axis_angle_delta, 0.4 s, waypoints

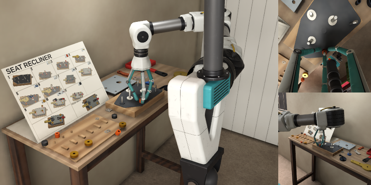R 423 -255 50, -3 1 -100, -96 -26 3, 28, tips 0 -20 200, 17 10 199, -18 10 200. Base. Camera -307 791 708, 52 -73 -44, -81 -58 1

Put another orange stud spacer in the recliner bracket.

position: -0.5 2.1 4.7; rotation: 0.16 -0.90 -0.41 2.5; gripper: 2.9; thumb: 0.0 -0.1 0.0; index: 0.0 0.0 0.0; middle: 0.0 0.0 0.0
base: 0.0 0.0 0.0
